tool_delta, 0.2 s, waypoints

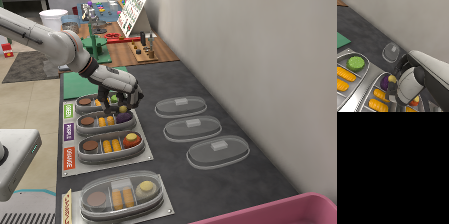R -144 515 813, 7 100 2, 95 -8 29, 11, tips 24 42 155, 25 86 157, 9 63 94, -14 59 84, -31 58 76. Base. Camera 563, 1 54 84, 100 -1 0

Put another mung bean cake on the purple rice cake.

R498499508500500500489t501503499i500497499m500500500r501500500l501500500 B500500500
